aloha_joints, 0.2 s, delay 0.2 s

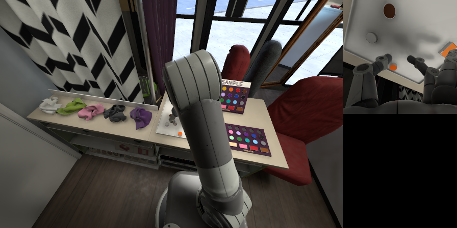R joints -47 29 -32 116 9 47 54, 513 156 66, 1 -3 -100, 43 -90 3, 39, tips 0 -33 176, 30 122 159, 0 30 178, -30 124 157. Torso joints 759. Base. Camera 15 165 772, 62 6 -78, 10 -99 0
[-0.821, 0.514, -0.563, 2.020, 0.155, 0.825, 0.942, 0.26, 0.000, -0.033, 0.176, 0.030, 0.122, 0.159, 0.000, 0.030, 0.178, -0.030, 0.124, 0.157, 0.759, 0.000, 0.000, 0.000]

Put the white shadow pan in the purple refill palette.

[-0.949, 0.596, -0.569, 1.902, 0.191, 0.896, 1.079, 0.25, 0.000, -0.033, 0.176, 0.030, 0.126, 0.155, 0.000, 0.030, 0.178, -0.030, 0.124, 0.157, 0.758, 0.000, 0.000, 0.000]
